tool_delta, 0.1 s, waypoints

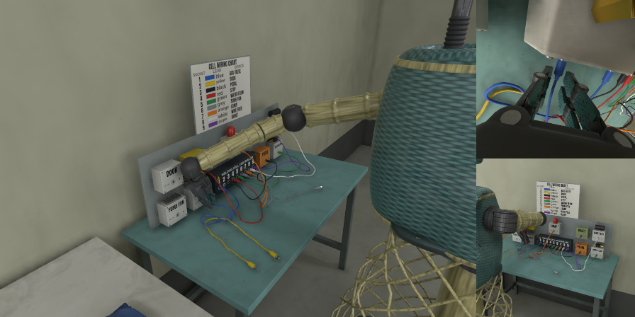R -155 721 1184, 23 91 35, 56 -42 71, 23. Base. Camera 775, -1 40 92, 100 3 0

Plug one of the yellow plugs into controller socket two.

R500500498500501500500 B500500500
